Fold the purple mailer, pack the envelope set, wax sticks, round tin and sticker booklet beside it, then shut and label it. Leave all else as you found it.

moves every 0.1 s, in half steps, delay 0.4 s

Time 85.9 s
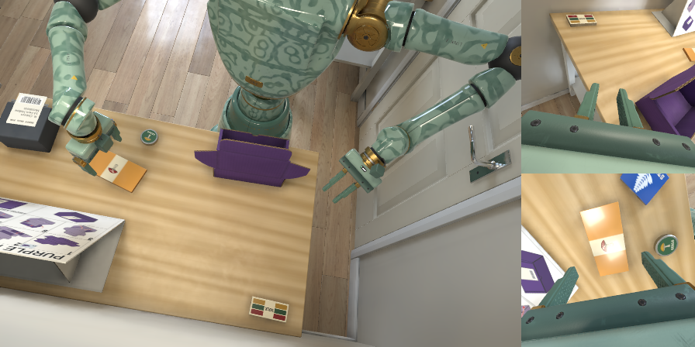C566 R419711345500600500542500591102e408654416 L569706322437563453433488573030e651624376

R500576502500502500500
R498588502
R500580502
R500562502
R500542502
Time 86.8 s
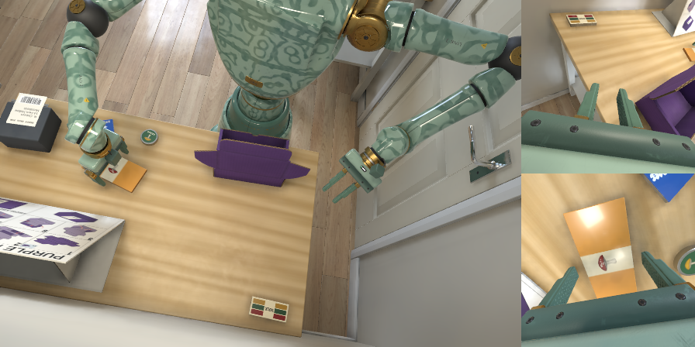C566 R419733345500600500543500590102e412664416 L569706322438563453433488573030e651624376

R500498502500500500474
hold
hold
hold
R500494500
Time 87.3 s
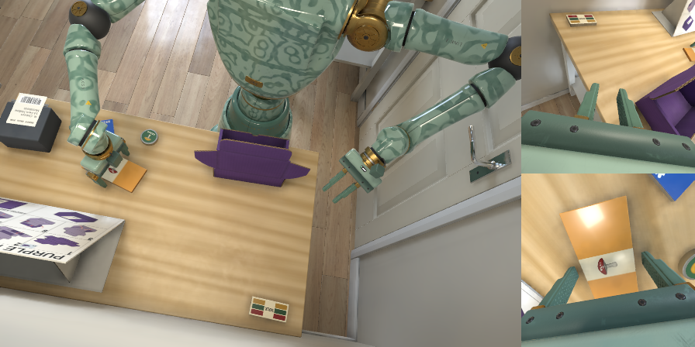C566 R419735345500600500543500590102e412666415 L569706322438563453433488573030e651624376

R500468500
R504442504
R523434521496494498500e475476527
R543438541494486494500e467482545
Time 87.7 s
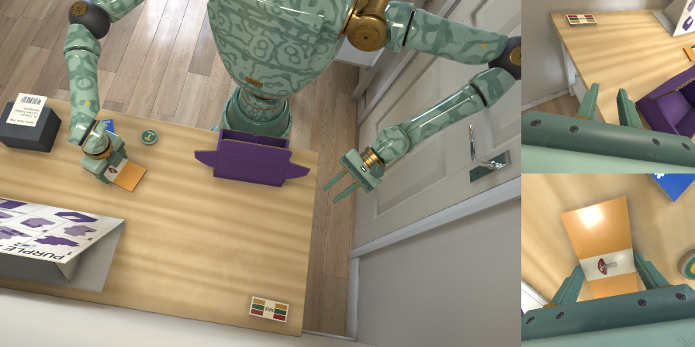C566 R419734345500600500543500590079e412666416 L569706322438563453433488573030e651624376

R562448556494482492500e467490551
R572456564494480490500
R580462564496480490500
R582462560496482492500
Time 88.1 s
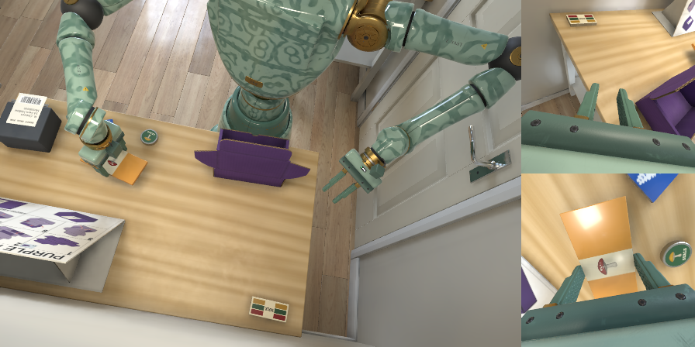C566 R422723348501600498540501592079e409661418 L569706322437563453433488573030e651624376

R586462556496484494500
R591464550496484496500
R595468539498486498500
R601472531500488498500
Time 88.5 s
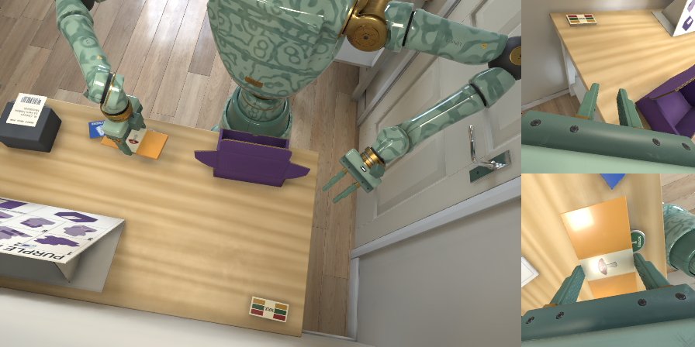C566 R438714361507600494526504597079e403659429 L569706322437563453433488573030e651624376

R607478521502490500500
R608484511502492502500
R608492501502494502500
R608500493504496504500e572514414
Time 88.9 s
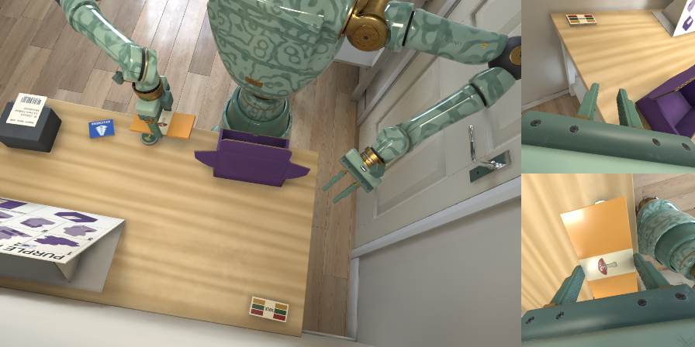C566 R457707371510599492515507599079e402658429 L569706322438563453433488573030e651624376

R606506485504498504500
R603512479504500504500
R599516473504500506500
R599520469504500506500
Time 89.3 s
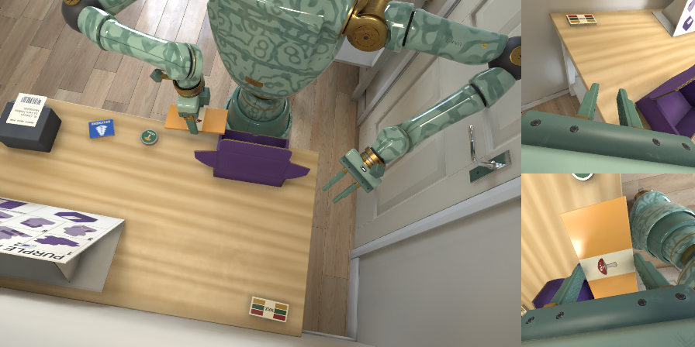C566 R480704373508599494510506599079e411659413 L569706322438563453433488573030e651624376

R601524465504502506500
R593526465504504506500e603512459
R557516478
R520504493500500500500
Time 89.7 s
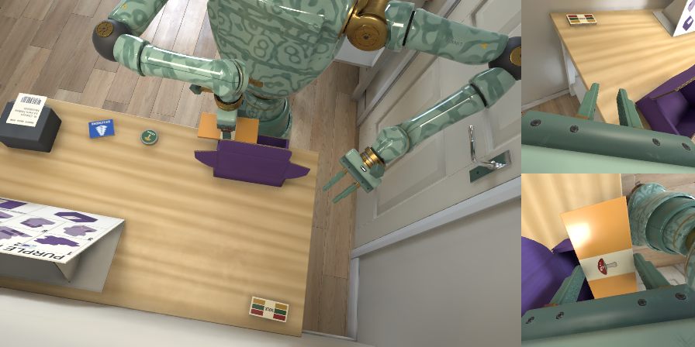C566 R500707369504600497510503600079e431660396 L569706322438563453433488573030e651624375

hold
hold
hold
hold
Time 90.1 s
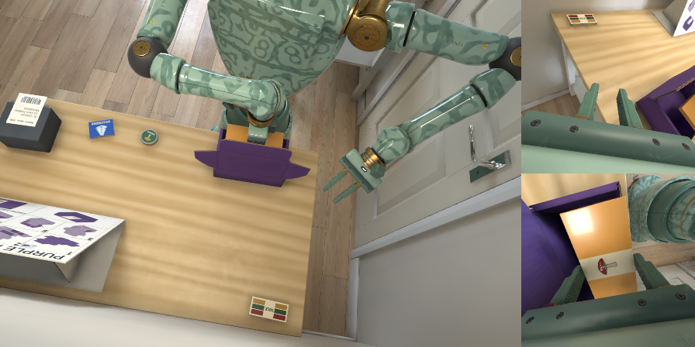C566 R519712362500600500511500599079e451662387 L570707322437563453433488573030e651624375

R498500500
R498500498
hold
R500500500
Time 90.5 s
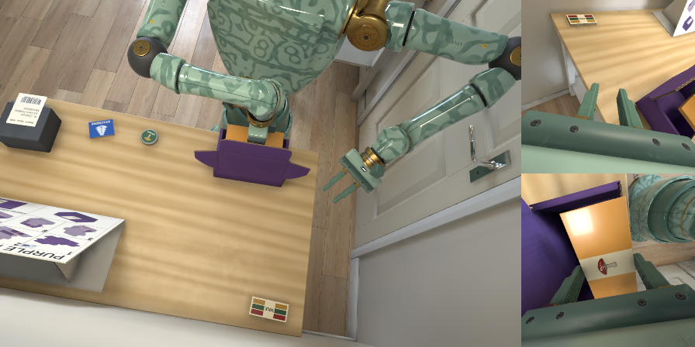C566 R519712362500600500511500599079e451662387 L569706322438563453433488573030e651624375

hold
hold
R497510480
R495526458
R495548462
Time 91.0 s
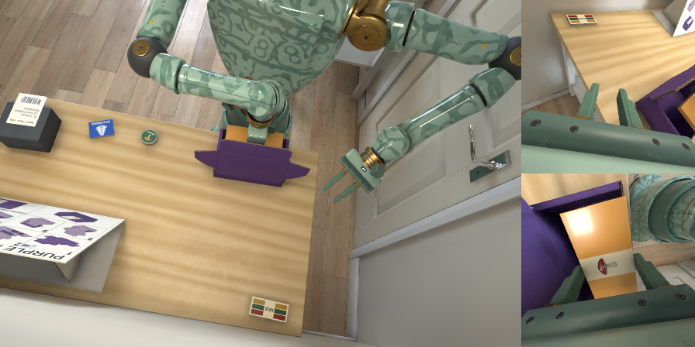C566 R518712362500600500511500599079e451662387 L569706322437563453433488573030e651624375

R497564478
R500572492e508528508
R500570498
R500552500
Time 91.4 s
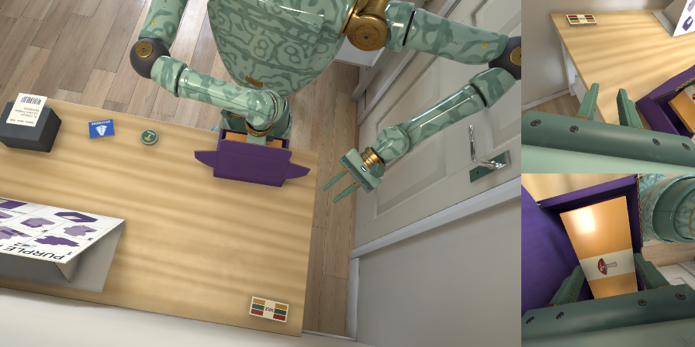C566 R518716356500600500511500599079e452662387 L569706322438563453433488573030e651624375

R500532502
R500514502
hold
hold
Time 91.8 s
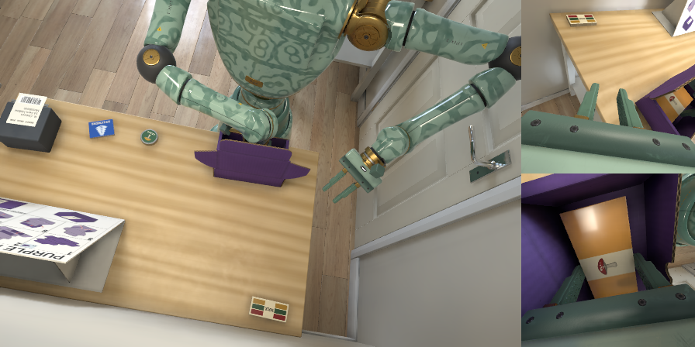C566 R517731354500600501511499599079e455669388 L569706322438563453433488573030e651624375

R500498500498500500506
hold
R498492502500500500500
R498458502
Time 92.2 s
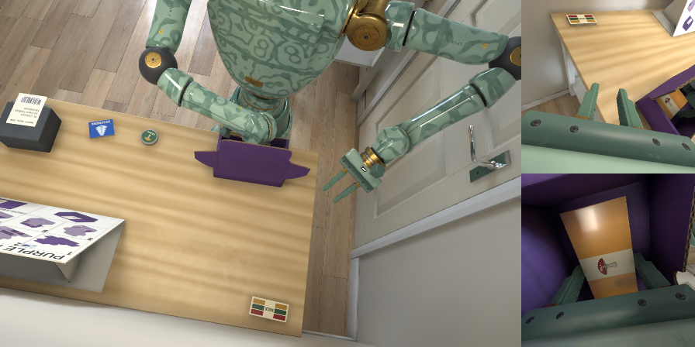C566 R517734354500600500511500599079e455671389 L569706322438563453433488573030e651624375

R500422502
R500408514
R495412528
R471432553496500504500e456468505
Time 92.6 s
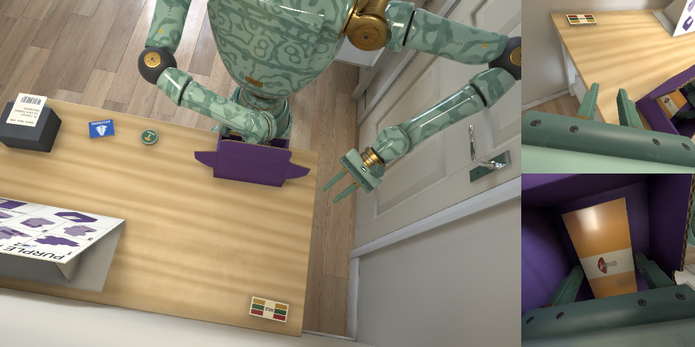C566 R517732354500600500511500599085e455671389 L569706322437563453433488573030e651624375

R446456574494500506500
R424472580492500508500
R412482576492498508500
R402488565492498508500
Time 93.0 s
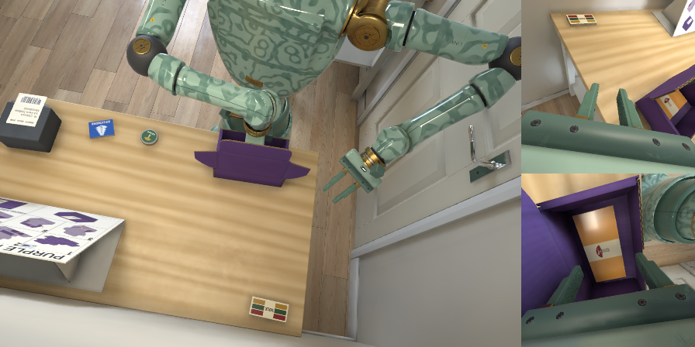C566 R516713358500600499511501599085e451660387 L569706322437563453433488573030e651624375

R393494549494500506500e406488563
R387500527496500506500e406492575
R382508507498500504500
R382512489
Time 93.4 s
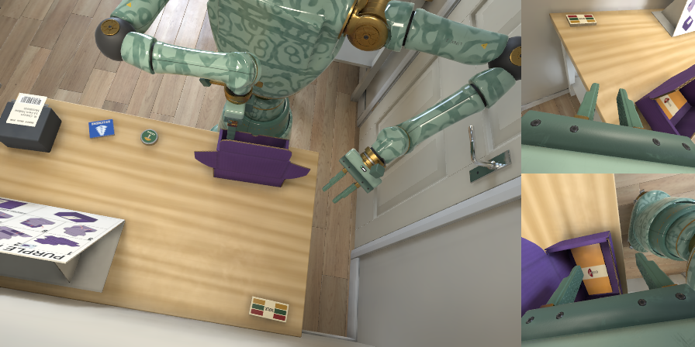C566 R500708375495600492510509599085e435655392 L569706322437563453433488573030e651624376

R385514477504500500500
R387514471506500498500
R389514469508502494500
R389512475512502492500
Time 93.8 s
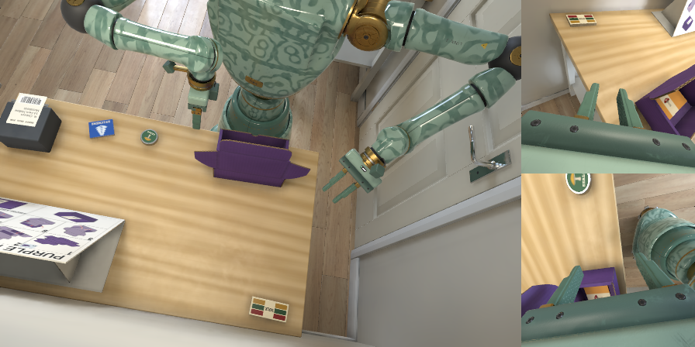C566 R475708379492599488509513599085e415653408 L569706322437563453433488573030e651624376

R396508485514502490500
R434504492510502492500
hold
R500498500500500502500
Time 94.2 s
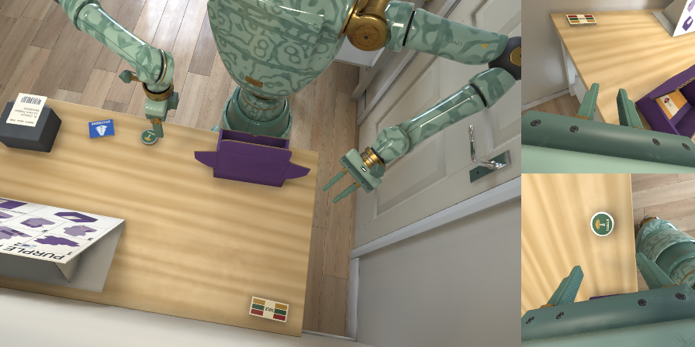C566 R451711373496600494510507599085e403651425 L569706322437563453433488573030e651624376

hold
R502506502500500500489
R502538504500500500500
R504572508
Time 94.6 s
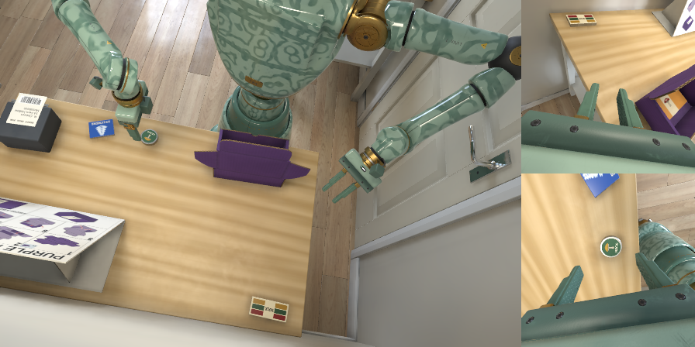C566 R439712371501600500511500599085e400650431 L569706322438563453433488573030e651624375

R506584510
R506578508
R504560504
R500542502
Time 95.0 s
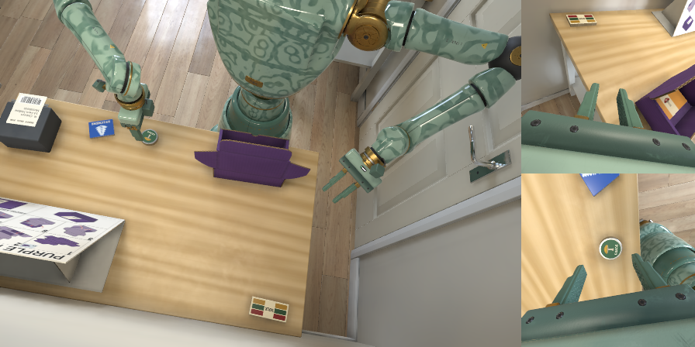C566 R440715371500600500511500599074e400652431 L569706322438563453433488573030e651624375

R500522500
hold
hold
hold
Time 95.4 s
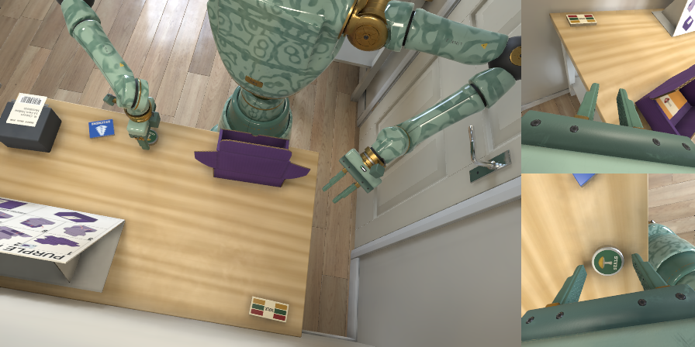C566 R441733373500600500511500599074e402660431 L569706322438563453433488573030e651624375

hold
R500498502500498500474
hold
hold
hold
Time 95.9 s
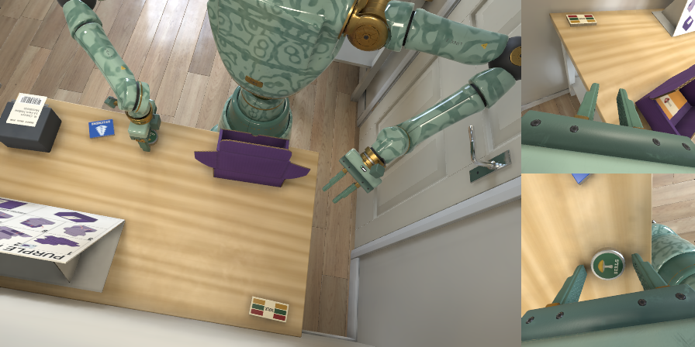C566 R441735373500600500511500599074e402661431 L569706322438563453433488573030e651624375

R500494500
R500470500
R504442498
R528432495496498500500
R556436492492494498500
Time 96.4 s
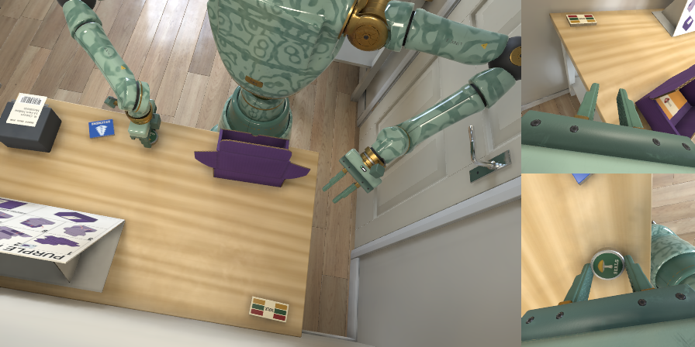C566 R441735373500600500510500599050e402661431 L569706322438563453433488573030e651624375

R580444490490490498500
R592450489490490496500
R598454489492492496500
R598458491494494498500e536500437
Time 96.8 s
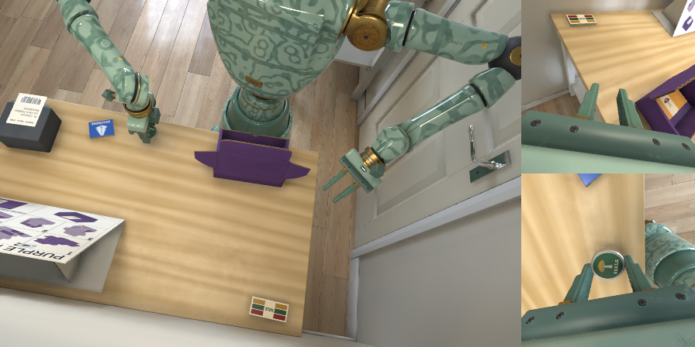C566 R443725372500600499510501600050e401657430 L569706322438563453433488573030e651624375

R600460489
R602466489498498500500
R604472487500500500500
R602482485502502500500
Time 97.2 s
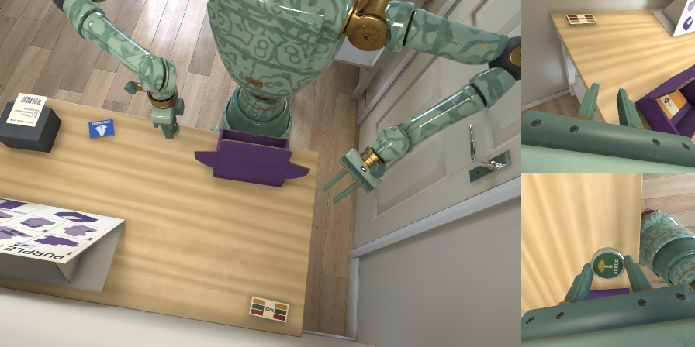C566 R462713370502600491503508600050e406654421 L569706322438563453433488573030e651624375

R601496479506506500500
R599508473508508500500
R597522467510508500500e599522447
R589536464510508502500e597528457
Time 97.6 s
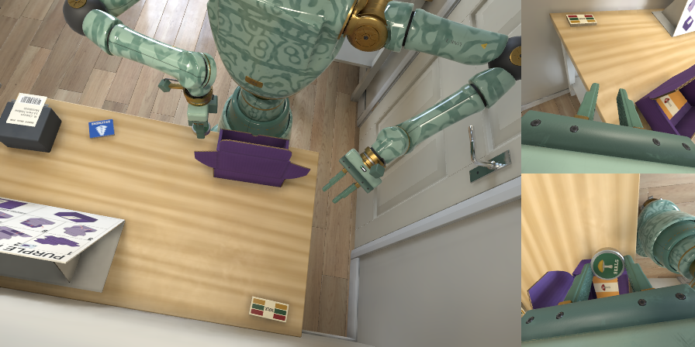C566 R484706368502599490502510599050e418653404 L569706322438563453433488573030e651624376

R561556468508508502500e573536476
R531572475
R510582484
R500580492
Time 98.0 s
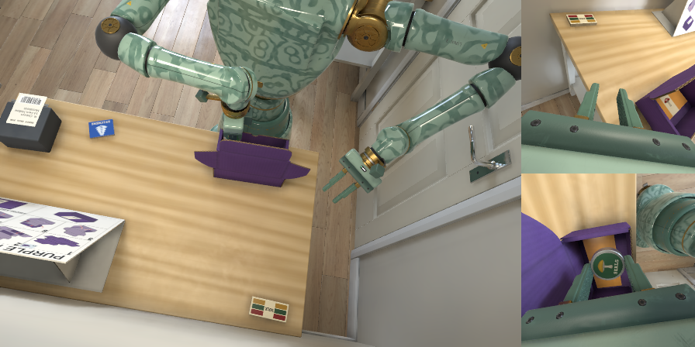C566 R506708362501600496507504600050e438654390 L569706322438563453433488573030e651624375

R498562496
R498538500
R498516500
hold
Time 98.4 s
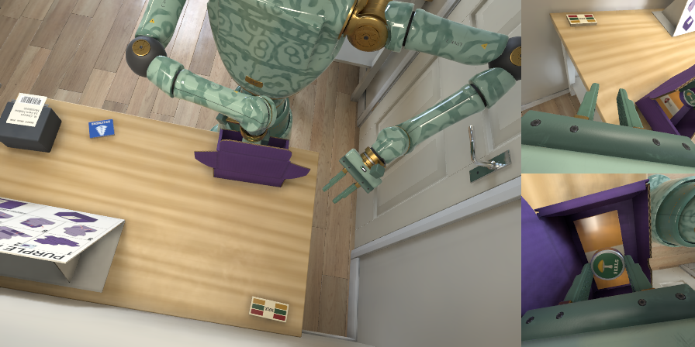C566 R515722356499600500511500599050e451663387 L569706322438563453433488573030e651624376

R498500502
hold
R500500502500500500512
hold
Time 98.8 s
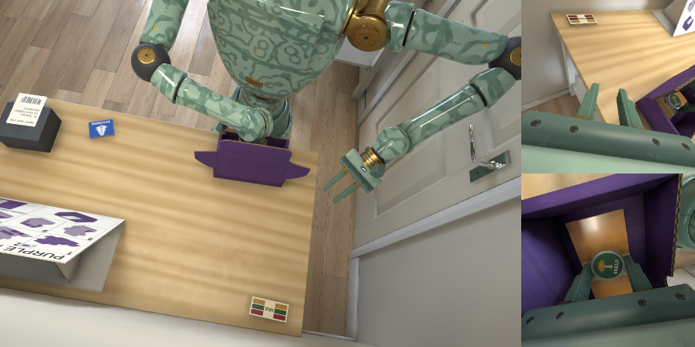C566 R515731355500600500510501599050e452668389 L569706322438563453433488573030e651624376

hold
hold
R500492500
R500460500
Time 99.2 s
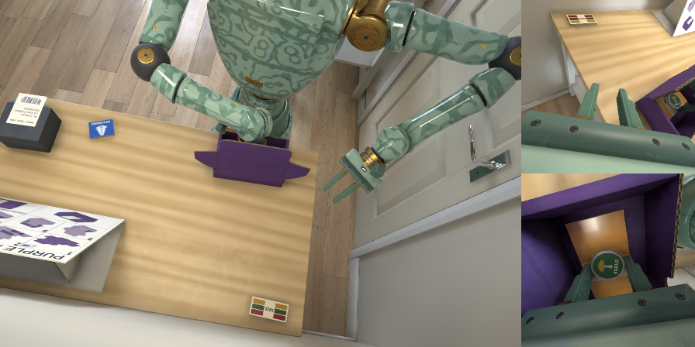C566 R514732356500600499510501599054e451668389 L569706322438563453433488573030e651624376

R498424504
R494408512e482452492
R483414522500500500500e470458501
R451434535494498500500
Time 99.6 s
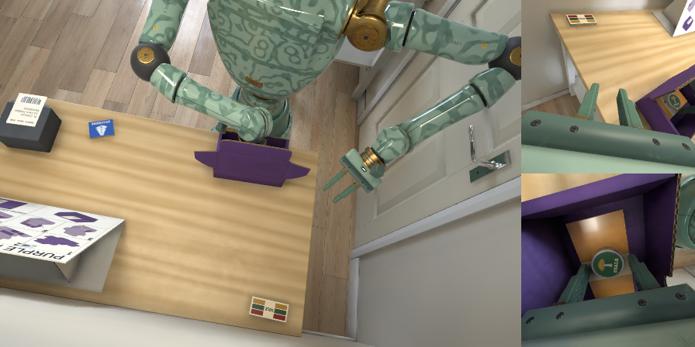C566 R515730356500600500510500599062e451668389 L569706322438563453433488573030e651624376

R419456544490496500500
R399472547490494500500
R393480543492494500500
R389486535492494500500e400490577
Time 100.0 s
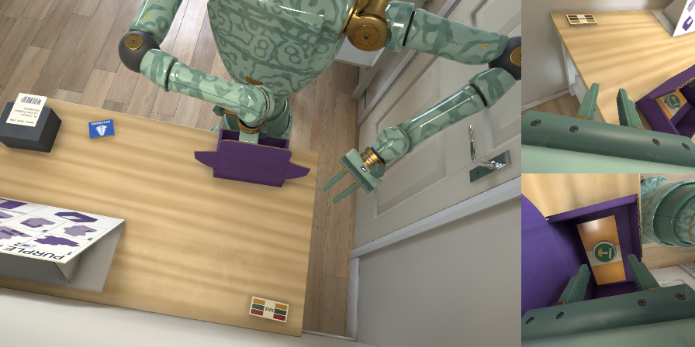C566 R512712359500600498510502599062e447658387 L569706322437563453433488573030e651624376

R387492531494492500500e406494587
R385498525496492502500
R385504521496492502500
R384508515498490502500
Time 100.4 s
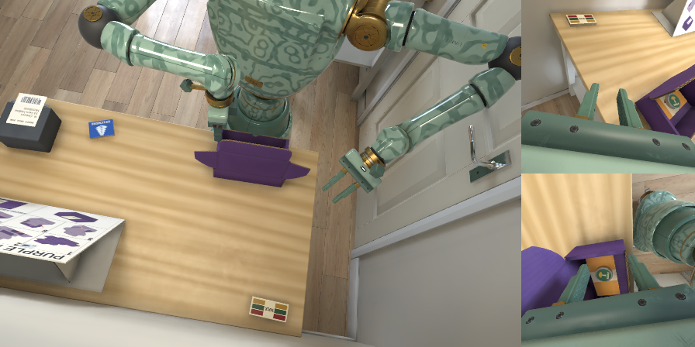C566 R493706367501600491507509599062e426653398 L569706322437563453433488573030e651624376

R384510513500490502500
R382512509502490502500
R384514505504488502500
R384516503504488504500
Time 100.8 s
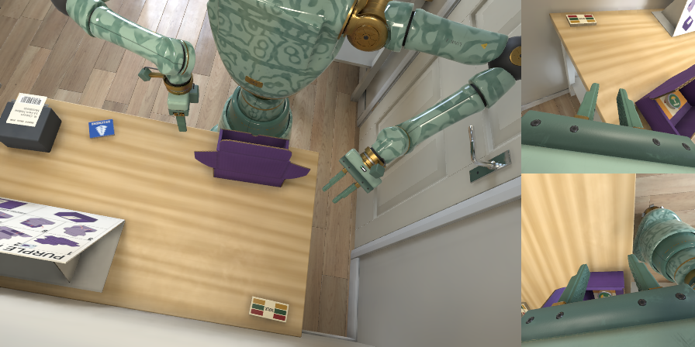C566 R469705373501599487501513599062e407651418 L569706322437563453433488573030e651624376

R384516503506488504500
R386514503508486502500
R386512505510486502500
R386508505512486504500
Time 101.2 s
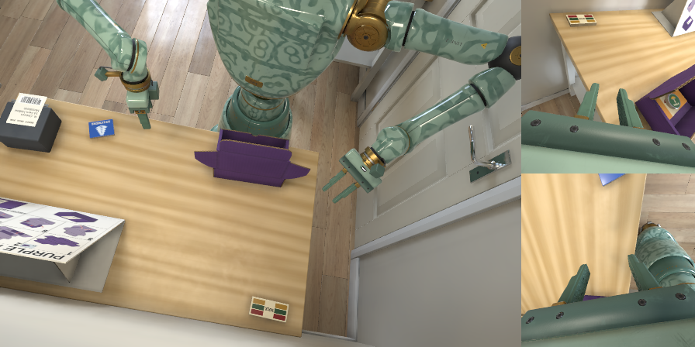C566 R441708375502599488491512599062e398649437 L569706322437563453433488573030e651624376

R394504505512486504500
R434502504
R478500503502496502500
hold
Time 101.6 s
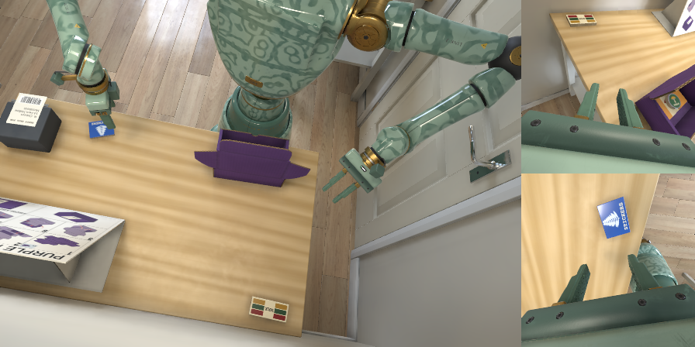C566 R415711376501600495481505598062e395647446 L569706322437563453433488573030e651624376

hold
hold
hold
R504538504500500500515
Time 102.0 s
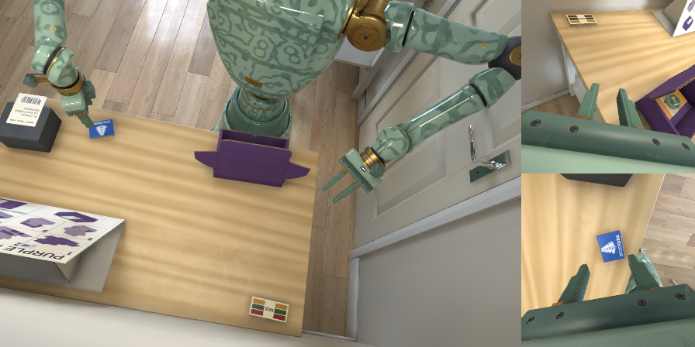C566 R404712376500600500475500597062e395646447 L569706322438563453433488573030e651624376

R506574510
R506586512
R506578508
R504562504
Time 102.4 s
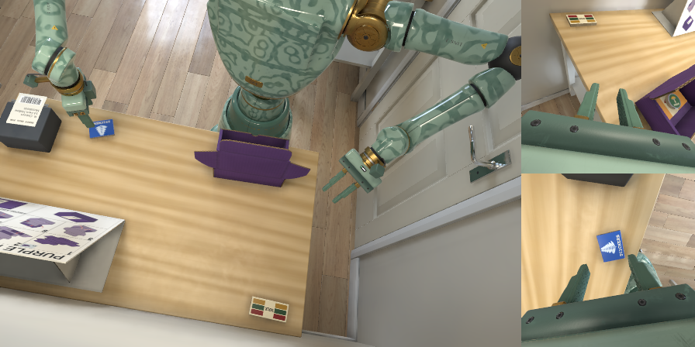C566 R404713376500600499475501597062e395646447 L569706322438563453433488573030e651624376

R500542502
R500522502
hold
hold
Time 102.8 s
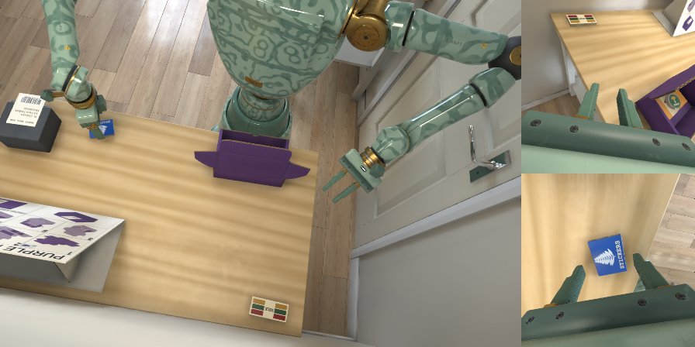C566 R405731378500600500475500597077e396653446 L569706322438563453433488573030e651624376

hold
hold
R500498500500502500474
hold
R500500500500500500500
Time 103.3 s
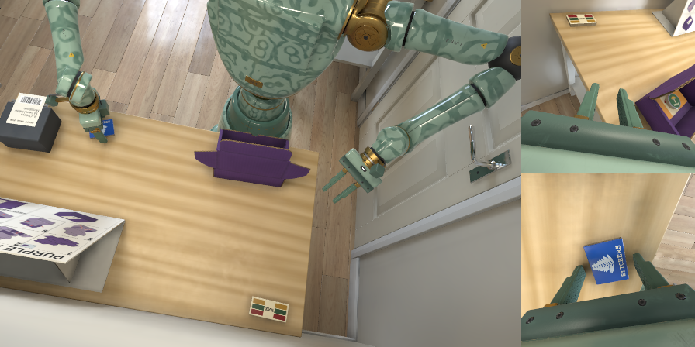C566 R405735378500600500475500597077e397655445 L569706322438563453433488573030e651624376

hold
R500494502
R500470502
R504446500
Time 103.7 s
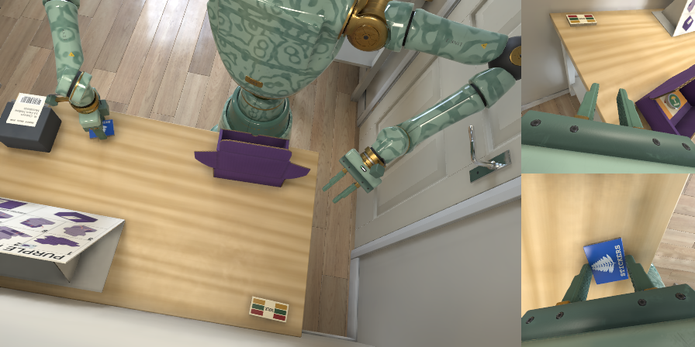C566 R405735378500600500476500597054e397655445 L569706322438563453433488573030e651624376

R530438497500502500500
R558446494500506502500
R580458492498508502500
R594468491498510502500
R600472491498510500500
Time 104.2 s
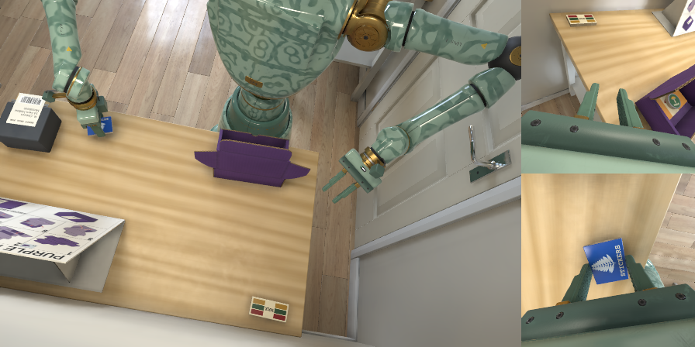C566 R405730378500600499476500597054e396653446 L569706322438563453433488573030e651624376

R600472491498508500500
R598470491498508500500
R600470491500510500500
R600470491500510500500
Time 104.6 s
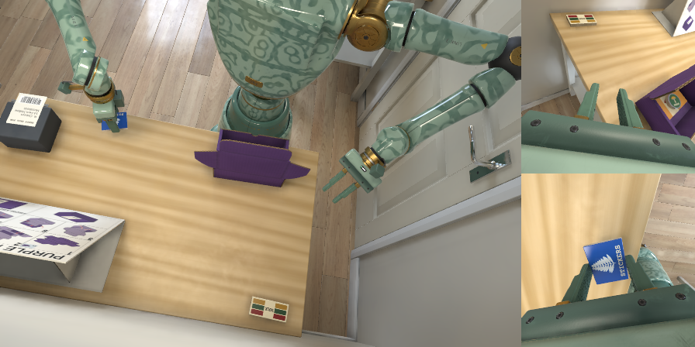C566 R421719377498600498481501598054e396650443 L569706322438563453433488573030e651624376

R600472489500508500500
R600474487500508498500
R600478485500508498500
R600482485500510498500
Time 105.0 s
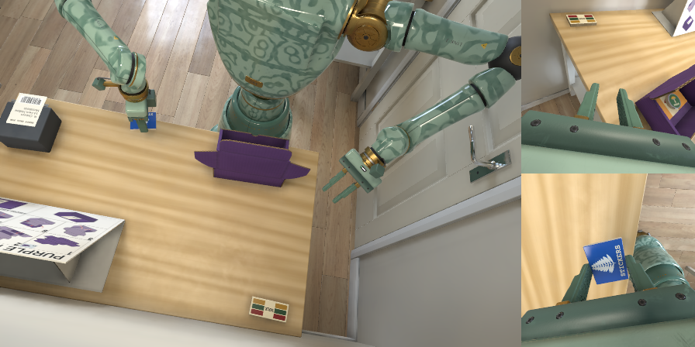C566 R443713375497600497488502599054e400650432 L569706322438563453433488573030e651624375

R602484483500510498500
R601490479500508498500
R599496477500508498500
R599502475502508498500e580518438
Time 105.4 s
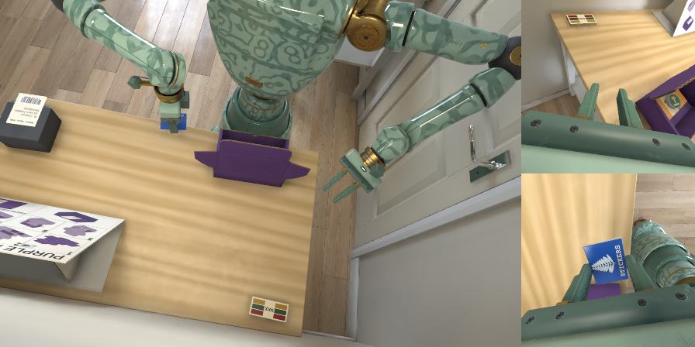C566 R465707372497600497495503600054e408650415 L569706322438563453433488573030e651624375

R599510471502508498500e583524446
R597518467500508496500e585524454
R591526467500508496500e583526462
R573542468500506498500
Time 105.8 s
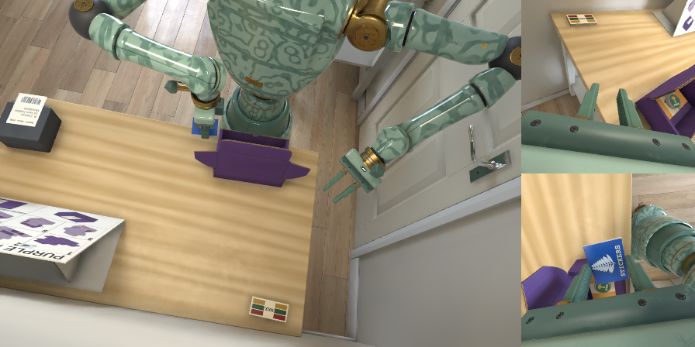C566 R487705367497600498502502600054e423651400 L569706322438563453433488573030e651624375

R551558469500504498500
R525570477
R506574488
R496558496
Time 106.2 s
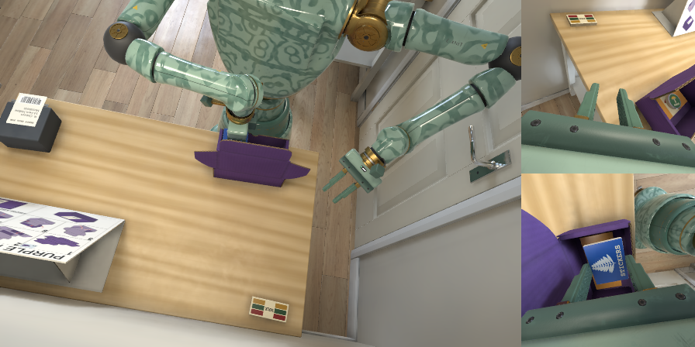C566 R508709361499600500509500600054e442656389 L569706322438563453433488573030e651624375

R496536500
R498516500
hold
hold
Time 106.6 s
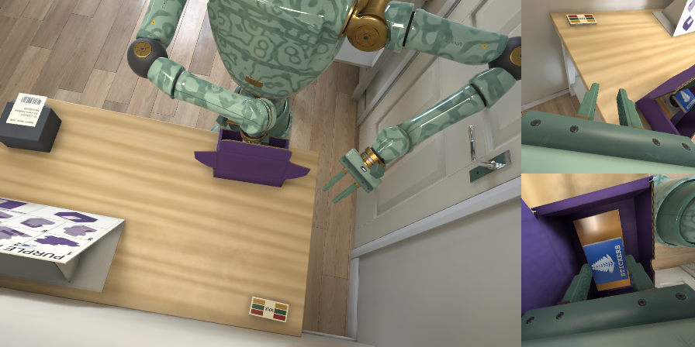C566 R515723356499600500510500599054e451664388 L569706322438563453433488573030e651624376

hold
R500498500500502500511
hold
R500500502500500500500
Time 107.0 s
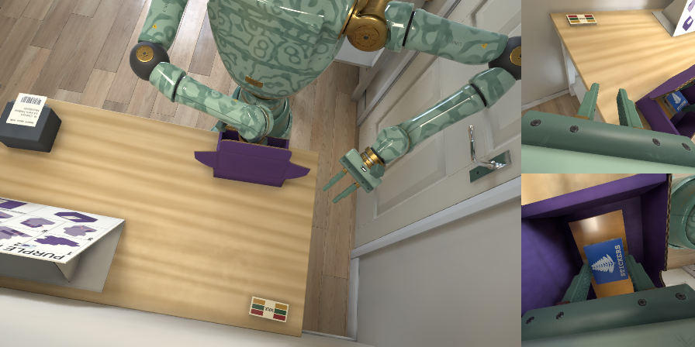C566 R514728356500600500510500599054e451667388 L569706322438563453433488573030e651624376

hold
R500478502
R500436506e492470494
R486414514498494498500
R465420527496482496500
